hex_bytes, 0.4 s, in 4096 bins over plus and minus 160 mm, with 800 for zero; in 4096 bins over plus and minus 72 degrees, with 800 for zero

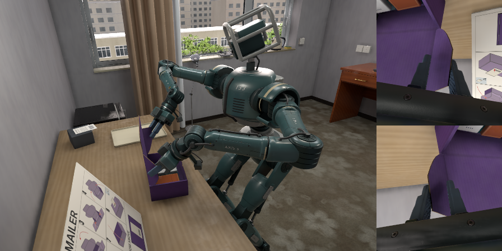R -187 477 916, -57 67 -47, 64 0 -76, 26. L -135 477 650, -69 69 21, -30 0 -95, 29. Base. Camera 1437, -2 43 90, 100 4 0

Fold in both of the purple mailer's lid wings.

84D8F67CA91D9DB985EAD8607057C16E59D0672E94800800800
